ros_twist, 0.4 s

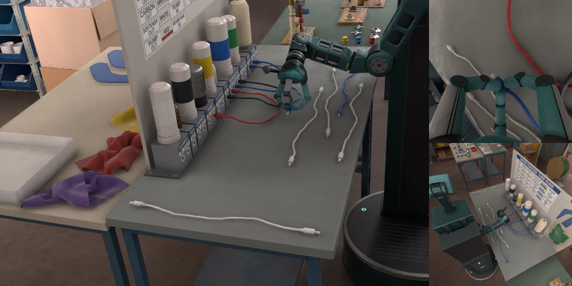R 258 -405 41, 58 -2 -82, -82 2 -58, 10, tips 0 -8 133, 13 8 137, -13 8 136. Base. Camera 1778 -41 850, -80 -33 -50, -32 94 -12

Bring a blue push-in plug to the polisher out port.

twist: {linear: {x: -0.014, y: -0.010, z: 0.007}, angular: {x: -0.01, y: -0.01, z: -0.10}}
gripper: {position: 0.000}
thumb: {thumb_x: 0.000, thumb_y: 0.002, thumb_z: 0.001}
index: {index_x: -0.005, index_y: -0.001, index_z: -0.005}
middle: {middle_x: 0.006, middle_y: -0.001, middle_z: -0.004}
cmd_vel: {linear: {x: 0.000, y: 0.000}, angular: {z: 0.000}}
